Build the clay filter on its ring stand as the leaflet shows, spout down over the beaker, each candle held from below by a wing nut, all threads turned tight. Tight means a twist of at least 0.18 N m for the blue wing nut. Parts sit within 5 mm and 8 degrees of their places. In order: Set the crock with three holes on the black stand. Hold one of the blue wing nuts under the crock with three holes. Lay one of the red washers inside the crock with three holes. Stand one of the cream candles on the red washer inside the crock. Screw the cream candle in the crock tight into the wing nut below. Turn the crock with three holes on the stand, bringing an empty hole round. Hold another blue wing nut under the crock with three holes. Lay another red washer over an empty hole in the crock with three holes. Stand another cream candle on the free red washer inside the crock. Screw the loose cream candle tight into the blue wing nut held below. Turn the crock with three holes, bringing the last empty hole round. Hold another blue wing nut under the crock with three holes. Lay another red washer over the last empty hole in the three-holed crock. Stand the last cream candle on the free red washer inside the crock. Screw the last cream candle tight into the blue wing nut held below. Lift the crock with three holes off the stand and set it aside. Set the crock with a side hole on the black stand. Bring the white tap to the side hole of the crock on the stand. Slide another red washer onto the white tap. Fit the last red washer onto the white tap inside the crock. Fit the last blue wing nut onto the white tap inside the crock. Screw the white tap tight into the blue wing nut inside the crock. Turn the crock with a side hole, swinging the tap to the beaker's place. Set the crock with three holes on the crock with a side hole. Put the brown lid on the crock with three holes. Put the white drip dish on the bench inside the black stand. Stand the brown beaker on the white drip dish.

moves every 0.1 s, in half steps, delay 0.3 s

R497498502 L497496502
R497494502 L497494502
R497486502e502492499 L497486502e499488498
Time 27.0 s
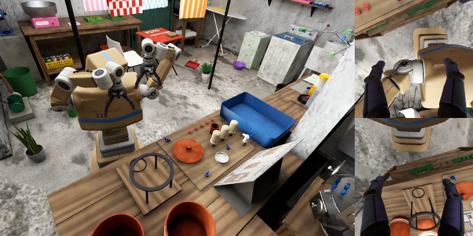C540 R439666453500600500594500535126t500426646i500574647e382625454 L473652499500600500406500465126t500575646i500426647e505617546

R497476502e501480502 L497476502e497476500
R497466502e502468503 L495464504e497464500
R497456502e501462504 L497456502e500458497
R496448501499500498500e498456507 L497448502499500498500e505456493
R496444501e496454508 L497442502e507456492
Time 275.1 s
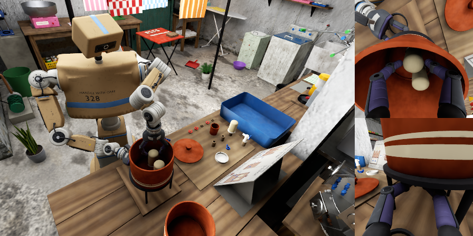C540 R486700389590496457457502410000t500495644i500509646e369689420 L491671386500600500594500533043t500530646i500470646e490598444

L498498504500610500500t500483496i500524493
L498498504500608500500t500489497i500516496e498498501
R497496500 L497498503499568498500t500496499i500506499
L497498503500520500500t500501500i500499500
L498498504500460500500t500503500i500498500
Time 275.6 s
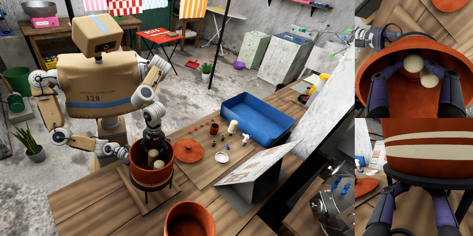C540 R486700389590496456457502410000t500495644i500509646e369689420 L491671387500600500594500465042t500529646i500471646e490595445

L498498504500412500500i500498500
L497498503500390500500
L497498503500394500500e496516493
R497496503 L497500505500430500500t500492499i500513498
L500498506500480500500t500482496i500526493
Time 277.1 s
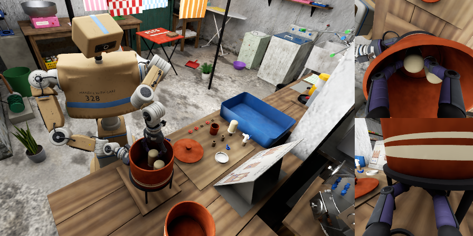C540 R486700388590496456457502410000t500495644i500509646e369689420 L491671386501600500589500454043t500530646i500471646e490595445

L497500503498492501500t500501500i500499500
L497500503498454501500t500503500i500497500
L497498503501412502500
L498498504501390502500
L498498504500394500500t500499500i500501500e492514491
L500498506500430500500t500493499i500510498
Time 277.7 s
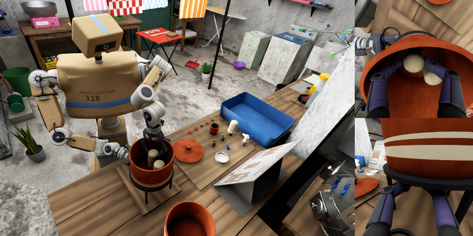C540 R486700388590496456457502410000t500495644i500509646e369689420 L491671386499600500600500494049t500533646i500468647e490597444

L497498505500478500500t500496500i500503500
L497500505500540500500t500492498i500513497
L498498504500588500500t500491498i500514497
L500498503500612500500t500490498i500515497
Rt500524484i500464476 L498498504499608498500t500493499i500510498e498494501
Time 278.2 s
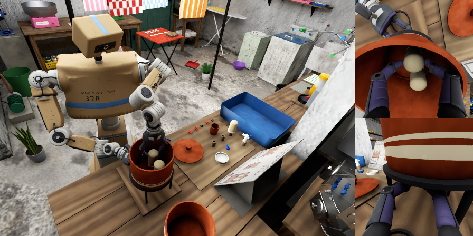C540 R486700388590496457457502410000t500495644i500509646e369689420 L491671386500600500599500515043t500530646i500471646e490598444

L498498504499568498500t500498500i500503500
L498498504500520500500t500501500i500499500
L497498503500460500500t500503500i500497500
L497498503500412500500
L498498504500390500500e495522488
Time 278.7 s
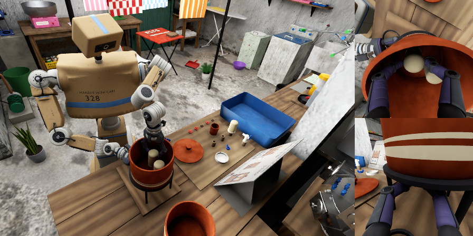C540 R486700388590496456456502410000t500495644i500509646e369689420 L491671386500600500590500456044t500531646i500470647e490596445

L498498504500394500500t500499500i500501500e494512492
L498498504500432500500t500493499i500509498
L498498504500478500500t500497500i500503500
L500498506500542500500t500492498i500512497
L500498506500588500500t500486496i500520494
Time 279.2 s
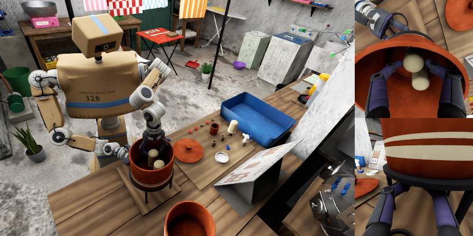C540 R486700388590496457457502410000t500495644i500509646e369689420 L491671386500600500594500533046t500532646i500469646e490599443

L497498505500610500500i500522494
L497498503499606498500t500490498i500515497e500498503
L497496503498568501500t500497499i500505499
L498498504500522500500t500502500i500498500
L498498504500460500500t500503500i500497500
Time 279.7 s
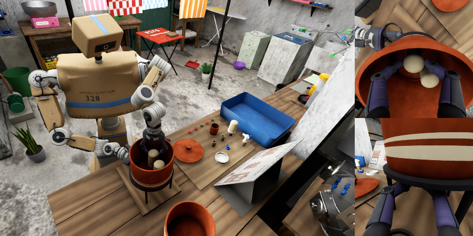C540 R486700389590496456457502410000t500495644i500509646e369689420 L491671386500600500591500459043t500530646i500471646e490596445

L497498503500412500500
L498498504500388500500e494522487
L498498504500392500500e494512492
L498498504500432500500t500493499i500510498
L498498504500480500500t500484496i500524493
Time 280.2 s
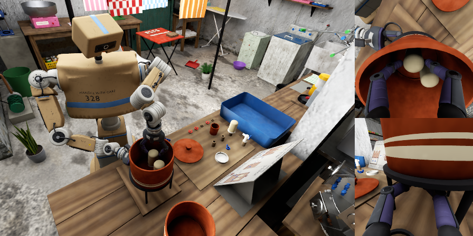C540 R486700388590496456457502410000t500495644i500509646e369689420 L491671386500600500600500505048t500533646i500468646e490598444

L500498506500540500500t500475492i500537486
L500498506500588500500t500481495i500528491
R497496503 L498498504500610500500t500486496i500521494
L498498504499608498500t500490498i500514497e498496501
L498498504499570498500t500497499i500505499
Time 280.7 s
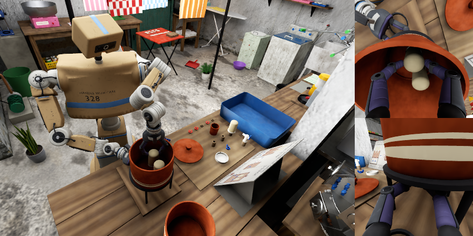C540 R486700389590496456457502410000t500495644i500509646e369689420 L491671386500600500600500504041t500530645i500472645e490597444

L497498503500520500500t500501500i500499500
L497498503500460500500t500502500i500498500
L497498503500412500500
L498498504500390500500t500501500e495520488
L498500504500394500500t500501501i500499501e498510494
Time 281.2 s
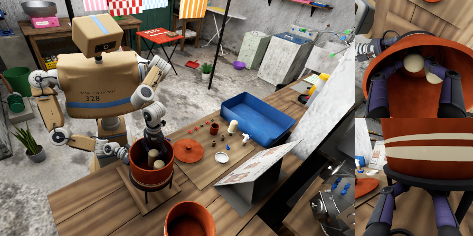C540 R486700389590496457457502410000t500495644i500509646e369689420 L491671386500600500594500466046t500532645i500470646e490597445

L498500504500430500500t500492499i500513498
R498496501 L498498504500480500500t500482495i500526492
L500498506500540500500t500476492i500535486
L500496506500588500500t500481494i500527490
L498496504500610500500t500484496i500523493
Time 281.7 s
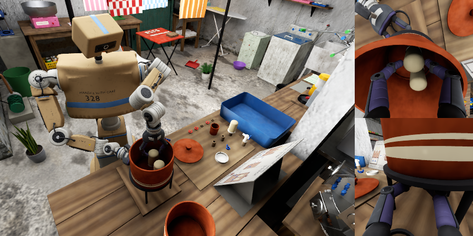C540 R486700389590496457457502410000t500495644i500509646e369689420 L491671386500600500594500533043t500530646i500471646e490599443

L497496503498606501500t500487497i500519495e498498501
L498496504498568501500t500489498i500516496
L498498504499526498500t500490498i500514497
Lt500491498i500512497
Lt500492499i500511498
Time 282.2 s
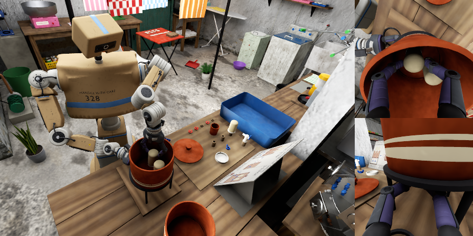C540 R486700388590496456457502410000t500495644i500509646e369689420 L491671386499600500590501457042t500530646i500471646e490596445

Lt500495499i500508498
L497496503t500498500i500503500
L497496503501492502500t500501500i500499500
L498496504501454502500t500503500i500497500
L498498504500412500500
L498498504500390500500e493520485
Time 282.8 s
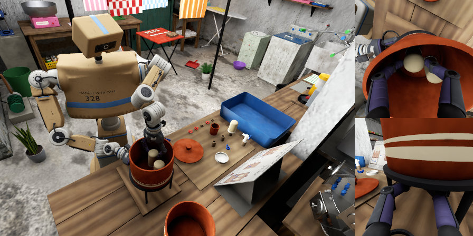C540 R486700388590496456457502410000t500495644i500509646e369689420 L491671386500600500590500456045t500531646i500470647e490596445

L498498504502396499500t500499500i500501500e489514491
L497498505502432499500t500493499i500510498
L497498505500478500500t500496500i500503500
L498498504500540500500t500492498i500512497
L498498504498588501500t500488497i500517496
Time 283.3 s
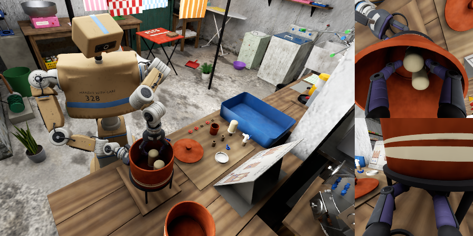C540 R486700388590496456457502410000t500495644i500509646e369689420 L491670386500600500594500533046t500532646i500469646e489599443

L498498504500610500500t500489497i500516496
L498498504500606500500t500492498i500512497e497496503
L498498504500568500500t500497500i500504500
L497498503498520501500t500501500i500498500
L497498503498460501500t500503500i500497500
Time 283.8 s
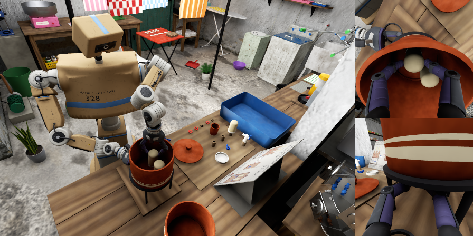C540 R486700389590496456457502410000t500495644i500509646e369689420 L491671386500600501594500465042t500530646i500471646e489596445

L498498504500410500500
L498498504502388499500
L498498504502394499500e491516489
L498498504500430500500t500493499i500510498
L497498505500480500500t500483496i500524493
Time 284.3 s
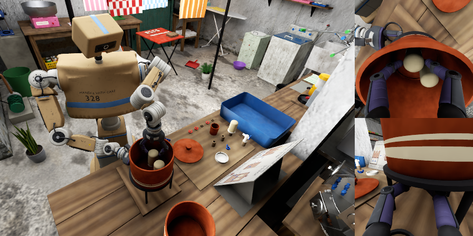C540 R486700388590496457457502410000t500495644i500509646e369689420 L491670386499600500600501505049t500533646i500468646e489598443

R497496503 L498500507500540500500t500474492i500537486
Rt500524485i500463475 L498498504500588500500t500481495i500528491
L498500504500610500500t500487497i500519495
L498500504498608501500t500492498i500512497e501498502
L498500504498570501500t500497499i500505499
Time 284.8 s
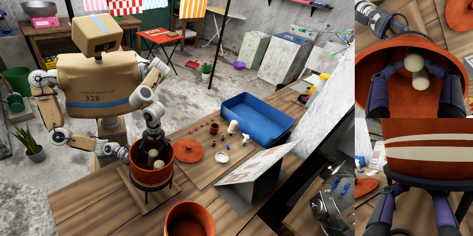C540 R486700389590496457457502410000t500495644i500509646e369689420 L491670386500600500600500505041t500529645i500472645e489597444

L498500501500520500500t500501500i500499500
L500500503500460500500t500502500i500498500
L498498504500412500500t500502500
R498496501 L498498504500388500500e495520488
L497498503500392500500i500499501e492512491
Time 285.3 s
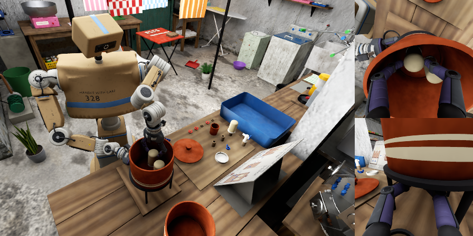C540 R486700389590496457457502410000t500495644i500509646e369689420 L491670386499600500594501465045t500532645i500470646e489596444

L498500504502430499500t500491499i500512498
L497498505500478500500t500482496i500526493
L497498505500540500500t500475492i500536486
L500498506500588500500t500480494i500529490
L498498504500610500500t500482495i500524492
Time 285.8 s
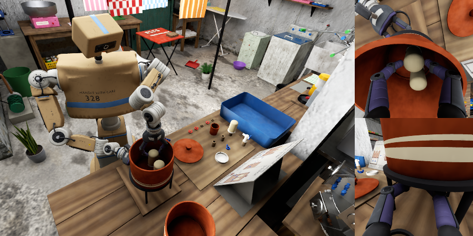C540 R486700388590496457457502410000t500495644i500509646e369689420 L491671386500600500594500534042t500530645i500471646e489599443

L498498504498608501500t500489498i500516496e503496503
R498496501 L498498504498568501500t500496499i500506499
L497498503498520501500t500501500i500499500
L497498503500460500500t500503500i500497500
L498498504500412500500
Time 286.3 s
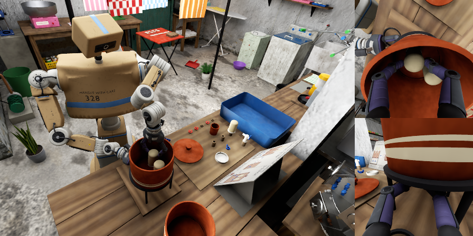C540 R486700389590496456457502410000t500495644i500509646e369689420 L491670386500600500590501457042t500530646i500472646e490596445

L498500504500390500500e496524485
L498500504500394500500e491512489
L498498504502430499500t500491499i500513498
L498496504500478500500t500497500i500502500
L497498505500540500500t500493499i500512498
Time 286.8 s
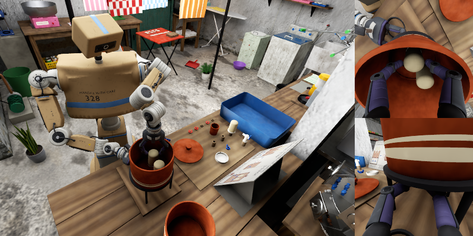C540 R486700388590496456457502410000t500495644i500509646e369689420 L491671386499600500597501523048t500533646i500469646e490599443

L498498507500588500500t500485496i500523493
L497498505500612500500t500483495i500525491
L498498504498606501500t500485496i500521493e503496503
L498498504498568501500t500489498i500515496
L497498503500526500500t500491498i500512497
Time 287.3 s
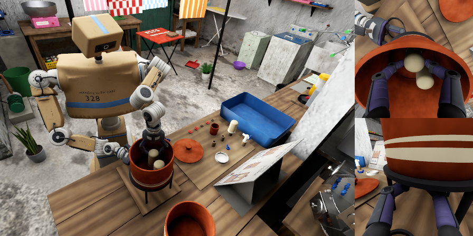C540 R486700389590496456457502410000t500495644i500509646e369689420 L491671386500600500599500484042t500530646i500472646e489596445

Lt500493499i500509498
Lt500494499i500507498
L498498504t500496499i500505499
Lt500498500i500502500
L498500504500494500500t500501500i500499500
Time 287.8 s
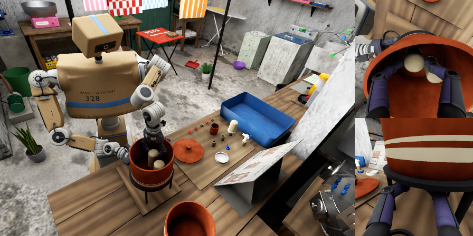C540 R486700389590496456457502410000t500495644i500509646e369689420 L491670386500600500589500455043t500531646i500471646e489596445

L498500504500456500500t500503500i500498500
L500500503500412500500
L500498503500390500500e497518490
L498498504500392500500t500499500i500501500
L498498504500432500500t500494499i500510498
L497500505500480500500t500485497i500522494
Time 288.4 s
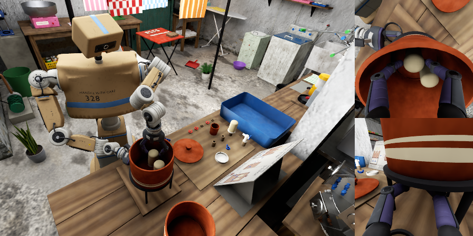C540 R486700388590496456457502410000t500495644i500509646e369689420 L491671386500600500600500506049t500534646i500469647e490598444

L500498506499542498500t500482495i500528491
L500498506499588498500t500484496i500523493
L500498506500610500500t500486496i500520494
L498498504500606500500t500490498i500513497e498494504
L498498504500572500500t500497499i500505499
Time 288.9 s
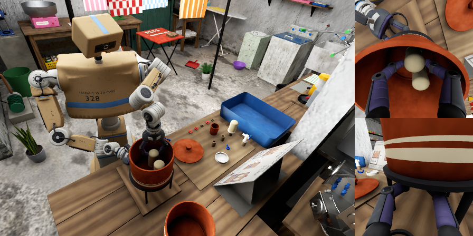C540 R486700389590496457457502410000t500495644i500509646e369689420 L491671386500600500600500504042t500531646i500473646e490597444

R497496500 L497498503500520500500t500501500i500499500
L497498503500460500500t500503500i500498500
L500498503500412500500
L498498504500388500500e497520487
L498498504500390500500t500496500i500501500e496512493
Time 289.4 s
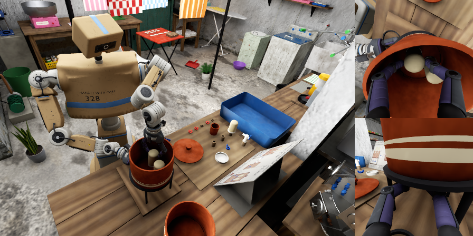C540 R486700388590496457457502410000t500495644i500509646e369689420 L491671386500600500596500473047t500533646i500470646e490596445

L497498505500430500500t500492499i500513497
L498498504500482500500t500483496i500526492
L498498504500540500500t500480493i500534487
L500498506498588501500t500483495i500526491
L498498504500610500500t500485497i500521494
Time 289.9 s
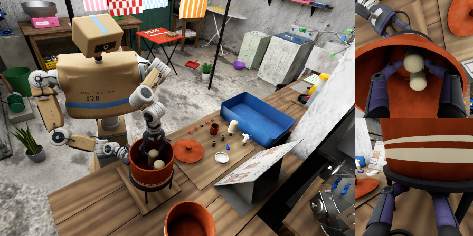C540 R486699388590496457457502410000t500495644i500509646e369689420 L491671386500600500595500530042t500531646i500472646e489598443

L498498504500608500500t500490498i500514497e498498501
L497498503500570500500t500497499i500505499
L497498503498520501500t500501500i500499500
L497498503499458498500t500503500i500498500
L498498504500412500500t500502500
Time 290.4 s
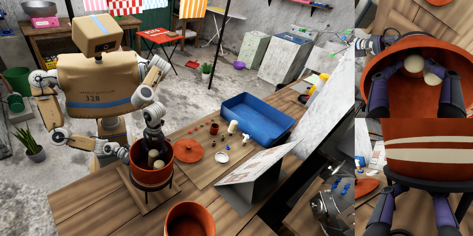C540 R486699388590496456457502410000t500495644i500509646e369689420 L491671386500600500590500456043t500531646i500472646e490596445

L498498504500390500500e494522487
L498498504500394500500t500497500i500501500e496514493
L497498505500432500500t500492499i500512498
L498498504500480500500t500484496i500524493
L500500506500540500500t500480494i500532488
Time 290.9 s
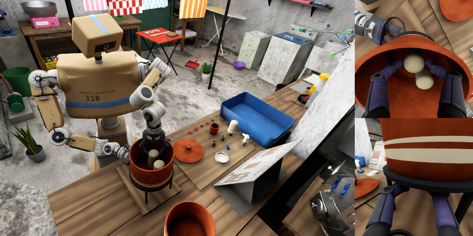C540 R486699388590496457457502410000t500495644i500509646e369689420 L491671386500600500597500523047t500533646i500470646e490598444

L500498506500588500500t500484496i500525492
L498498504500612500500t500486497i500520494
L497498503500606500500t500491498i500513497e497496503
L497498503500568500500t500497499i500505499
L497498503500520500500t500501500i500499500
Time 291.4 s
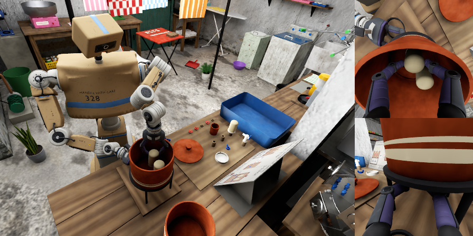C540 R486699388590496456457502410000t500495644i500509646e369689420 L491671386500600500599500483042t500530646i500472646e490596445

L497498503500460500500t500503500i500498500
R497496503 L497498503498412501500t500502500i500498500
L498498504500390500500
L500498506500392500500t500496500i500501500e495514491
L497500505500430500500t500492499i500512498
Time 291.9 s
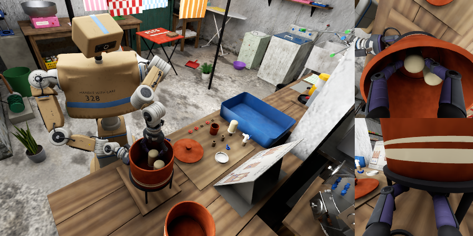C540 R486699388590496457457502410000t500495644i500509646e369689420 L491671386499600500600501494047t500534646i500470646e490597444

L498498504500478500500t500483496i500526492
L500498506500540500500t500479493i500534487
L500498506499588498500t500483495i500526491
L498498504500612500500t500486497i500521494
L498498504500606500500t500489498i500517496e496496501
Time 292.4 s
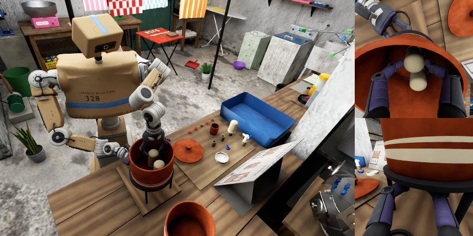C540 R486699388590496457457502410000t500495644i500509646e369689420 L491671386500600500597500524041t500530646i500472646e490598444

L497498503500570500500t500492498i500513497
Lt500493499i500511498
Lt500494499i500509498
L498498504t500495499i500508498
L498498504500500500500t500495499i500507499
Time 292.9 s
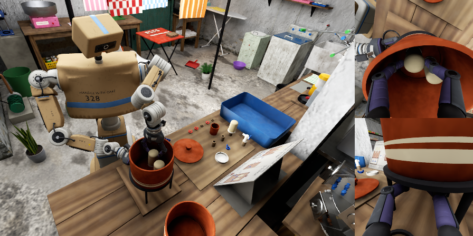C540 R486699388590496456457502410000t500495644i500509646e369689420 L491671386500600500589500455042t500531646i500472646e490596445

Lt500497499i500504499
L498498504500502500500t500499500i500501500
L498498504500488500500t500501500i500499500
L498498504500446500500t500503500i500498500
L497498503500406500500i500498500
L497498503500388500500e494522487
L498500504500402500500t500499500i500502500e496512493
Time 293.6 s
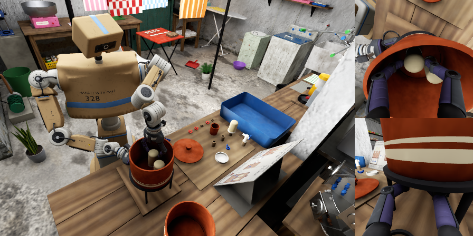C540 R486699388590496456457502410000t500495644i500509646e369689420 L491671386500600500592500461046t500532646i500470647e490596445

L498498504500442500500t500491499i500513498
L498498504500490500500t500482496i500526492
L500498506499550498500t500477492i500534486
L500498506499594498500t500484496i500524492
L498498504500614500500t500492498i500513497
